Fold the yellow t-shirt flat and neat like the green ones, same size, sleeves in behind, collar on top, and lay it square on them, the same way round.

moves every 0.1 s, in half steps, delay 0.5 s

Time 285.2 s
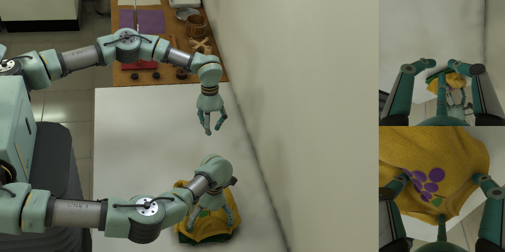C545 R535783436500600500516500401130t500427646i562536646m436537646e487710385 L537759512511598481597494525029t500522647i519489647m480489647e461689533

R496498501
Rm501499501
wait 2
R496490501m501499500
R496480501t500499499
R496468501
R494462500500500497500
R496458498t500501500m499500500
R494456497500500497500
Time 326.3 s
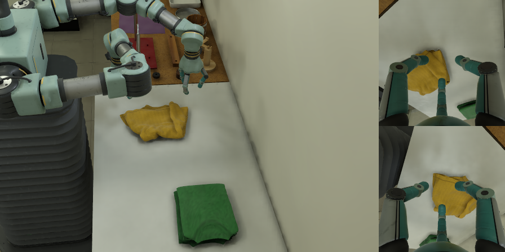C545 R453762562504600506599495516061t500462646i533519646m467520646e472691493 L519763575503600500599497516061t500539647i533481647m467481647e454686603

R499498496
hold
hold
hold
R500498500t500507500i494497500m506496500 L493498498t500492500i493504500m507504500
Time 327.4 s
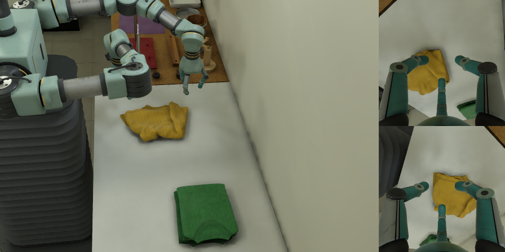C545 R453762561504600506599495516054t500466646i531518646m469518646e472691492 L519763574503600500599497516054t500534647i530482647m470482647e454686603

R531506501t500504500i495497500m504498500 L465506491498500507500t500497499i497502499m503502499
R534514501502500496500t500501500i498499500m502499500e501518499 L464514490500500508500t500496498i494503497m506503497
R532522503502500496500t500506498i495497497m505497497e501524499 L464520490500500508500t500490496i488507494m512507494
R530530500t500501500i499499500m502499500e501528499 L465530491500500508500t500501500i499500500m501500500
R528536498500500497500t500503499i495497498m504497498e501530499 L468536492498500507500t500497499i495503498m505502498
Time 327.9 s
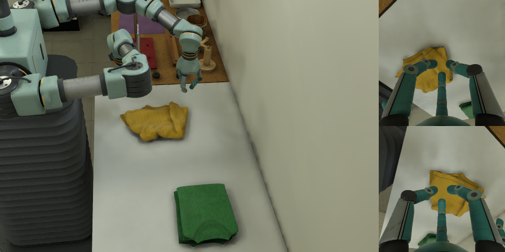C545 R458763562506600506599494516018t500485647i515509647m484509647e472690492 L514762573499600500599501516015t500515647i514492647m486492647e453685605

R524540500500500497500t500506497i491495495m508495496 L472540493498500507500t500503502i504497503m496497503
R520546501t500499501i501501501m499500501 L476544495t500499500i498501499m502501499
R513548499 L482548495500500503500t500493497i491505495m509505495
R507550499 L489548497500500503500t500502502i503498502m497498502
R501548499 L492548497t500503502m496497503
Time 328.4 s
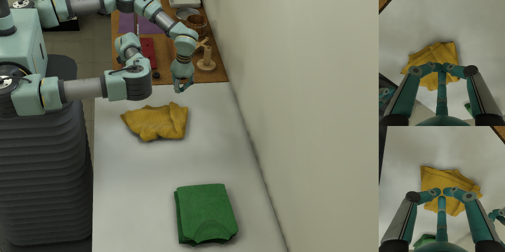C545 R465768562508599507598491516007t500489646i510505646m490506646e472695491 L506767571493600499598507516002t500511644i507496644m492496644e453687607

R499546499t500499500 L496546498
R499544499 L496542498
R499540499501500499500 L499538499
R499536499 L497534497
R497530497 L497528500
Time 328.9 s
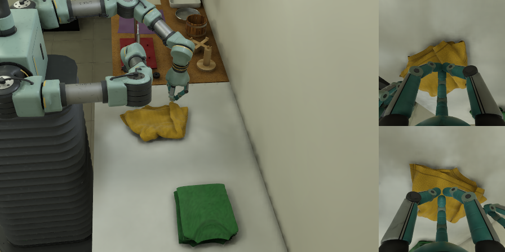C545 R469779563509599506598490516008t500488647i510506647m489506646e472702492 L503778571489599498598511516003t500510646i508496645m492496645e453694607

R497522497 L496520498
R497512500 L497512500
R497504503 L496506501
R495500507 L497502506
R495498510 L495498510
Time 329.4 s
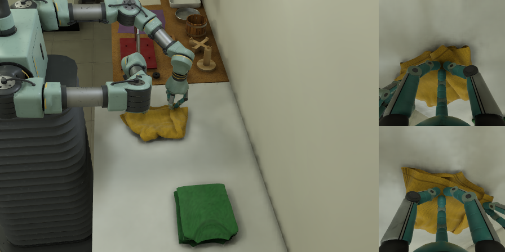C545 R470789563509599507598490516009t500488647i510506647m489506646e471709492 L502788571489599498598512516008t500512646i511494647m490494647e454701605

R495498513 L495498513m499500500
R497498514 L495498515
R496498517 L494498517
R495496518 L494496517
R495496518 L494496517
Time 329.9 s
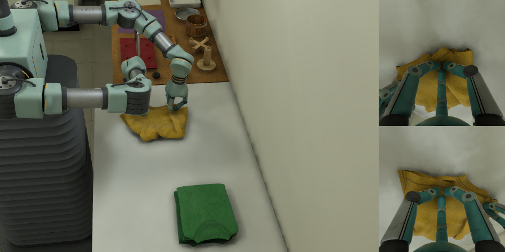C545 R469791564509599507598490516009t500488647i510506647m489506646e470710494 L502791571489599498598511516008t500512646i510494647m490494647e453702606

R495496518 L495496518
R494498520 L494498520
R495498521 L494498520
R495498521 L494498520
R496496520 L495498518
